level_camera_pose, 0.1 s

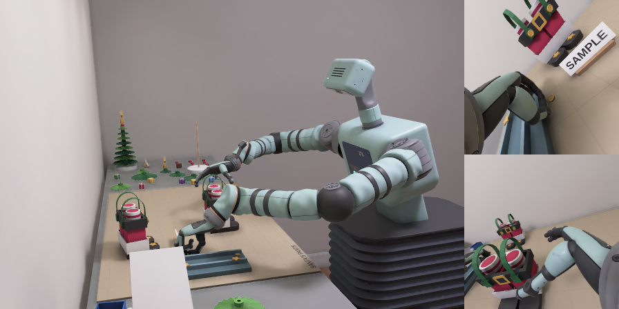R -75 409 1526, -8 45 -89, -99 2 10, 81, tips 13 -20 98, 18 99 98, 3 99 100. L -141 526 1200, -22 97 -6, 94 22 26, 0, tips 15 -32 89, 16 -44 90, 5 -38 53. Base. Camera 539, -1 20 98, 100 3 0
R481602632492545411401502510081t500500500i500500500m500500500 L465632550478597494594522526000t500500500i500500500m500500500 B500500500

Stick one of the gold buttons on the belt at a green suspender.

Rt500499500 L465631550t500497502i500502502m500501510
